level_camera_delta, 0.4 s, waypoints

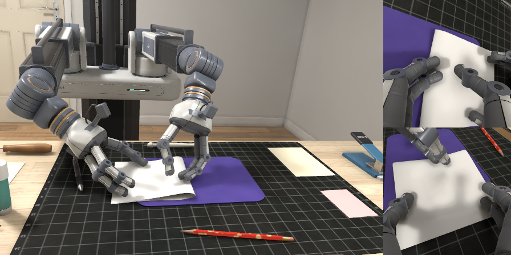R -92 307 540, 84 53 -13, -11 -7 -99, 98, tips 0 -58 145, 12 57 146, -12 57 146. L -1 299 543, -16 77 -62, -89 -38 -24, 17, tips 0 19 146, 12 -18 146, -12 -13 145. Camera 329, 3 35 94, 100 -8 0

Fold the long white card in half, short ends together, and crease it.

R499505499498500501499t500501500i500500500m500500501 L494493528500500500507t500500500i500500500m500487504
